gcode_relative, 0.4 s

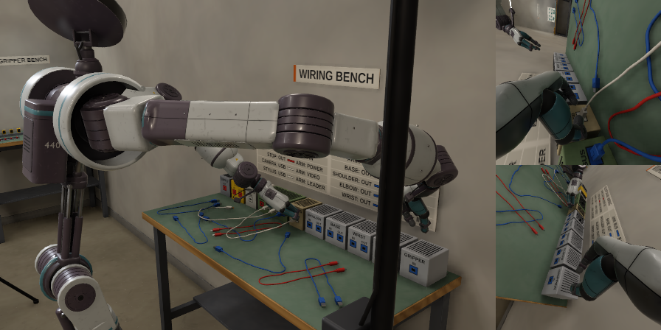R 763 -583 207, 37 -10 -92, 27 96 0, 14, tips 21 34 153, 23 83 155, 8 54 93. L 774 -31 56, 71 -7 -70, 7 100 -2, 15, tips 24 -34 134, 26 -83 135, 8 -54 93. Base. Camera -370 -1276 739, 58 77 -27, 80 -60 -2

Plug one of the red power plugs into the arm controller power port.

T1 G91 G1 X0.0 Y0.0 Z0.0 A0.0 B0.0 C0.0 S14.2
T2 G91 G1 X-51.0 Y14.2 Z21.4 A-0.2 B2.5 C13.4 S14.4
